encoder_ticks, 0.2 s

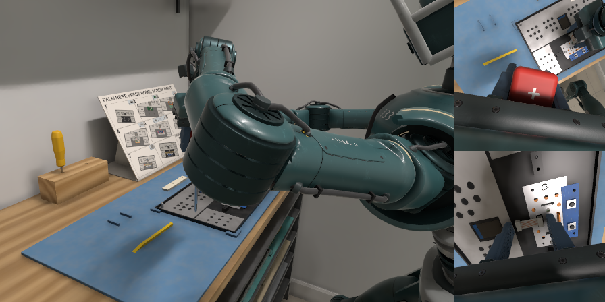R joints 80 5 -85 70 -100 90 -36, 505 24 28, 0 0 -100, -99 -17 0, 52. L joints 121 65 -99 116 101 -77 21, 454 237 242, 37 -22 -90, -51 -86 0, 42. Torso joints 314. Base. Camera 31 737 458, 53 -78 -33, -81 -58 5
2962,2107,1079,2840,907,3075,1640,52,3427,2786,916,3362,3197,1170,2287,42,314,0,0,2048

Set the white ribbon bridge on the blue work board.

2963,2107,1079,2841,908,3076,1640,13,3428,2786,917,3362,3198,1169,2287,32,315,0,0,2048
